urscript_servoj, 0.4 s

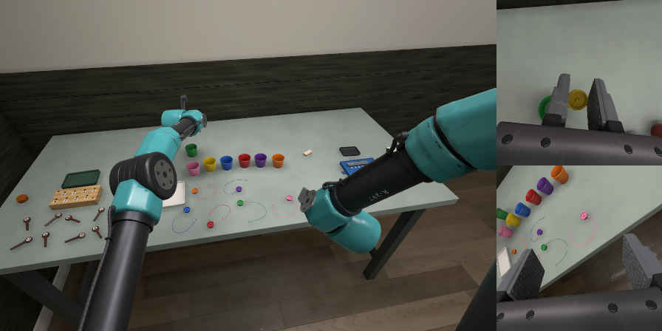R joints -9 17 145 31 -43 172, 477 -257 203, 83 -3 -55, -28 -88 -38, 94. L joints -8 74 37 -14 20 172, 994 119 154, 77 -25 -59, -30 -95 0, 24. Camera 54 -9 729, 75 -8 -66, -11 -99 0
servoj([-0.1636, 0.2893, 2.5286, 0.5430, -0.7517, 3.0081]) # right
rq_move(0) # right
servoj([-0.1473, 1.2851, 0.6404, -0.2429, 0.3473, 3.0072]) # left
rq_move(190) # left

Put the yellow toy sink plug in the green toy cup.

servoj([-0.1416, 1.2913, 0.6556, -0.2434, 0.3268, 3.0065]) # left
rq_move(212) # left
